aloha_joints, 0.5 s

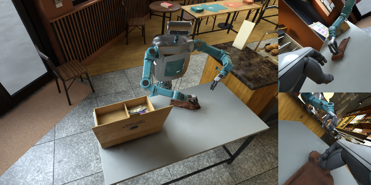R joints 66 30 -71 87 101 -33 -47, 541 19 33, 11 45 -89, 22 86 46, 0, tips 15 36 125, 26 46 124, 4 49 127. L joints 52 62 -37 112 98 -53 -31, 507 209 132, 14 -27 -95, -45 84 -31, 45, tips 15 -17 124, 21 -77 125, 4 -77 125. Torso joints 219. Base. Camera 1339 -750 1162, -68 21 -70, 31 95 -2
[0.906, 1.088, -0.654, 1.948, 1.707, -0.931, -0.535, 0.47, 0.015, -0.017, 0.124, 0.021, -0.077, 0.125, 0.004, -0.077, 0.125, 1.149, 0.518, -1.233, 1.517, 1.761, -0.570, -0.829, 0.00, 0.015, 0.036, 0.125, 0.026, 0.046, 0.124, 0.004, 0.049, 0.127, 0.219, 0.000, 0.000, 0.000]

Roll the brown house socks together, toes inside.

[0.906, 1.088, -0.654, 1.948, 1.708, -0.931, -0.535, 0.47, 0.015, -0.017, 0.124, 0.021, -0.077, 0.125, 0.004, -0.077, 0.125, 1.265, 0.505, -1.341, 1.518, 1.649, -0.630, -0.635, 0.00, 0.016, 0.041, 0.122, 0.022, 0.049, 0.124, 0.004, 0.055, 0.125, 0.219, 0.000, 0.000, 0.000]
